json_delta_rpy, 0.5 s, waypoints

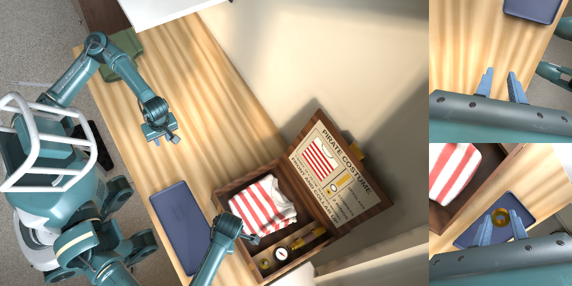R 402 -367 129, -1 1 -100, -51 -86 0, 33. L 381 28 163, 1 0 -100, -100 1 -1, 28. Base. Camera 221 -516 1284, 25 36 -90, 87 -48 5

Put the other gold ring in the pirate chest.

{"right": {"position": {"x": 84.7, "y": -110.5, "z": -3.1}, "rotation": {"roll": -0.2, "pitch": -0.2, "yaw": -13.3}, "grip": 0.25}, "left": {"position": {"x": 0.1, "y": 0.0, "z": -0.1}}}
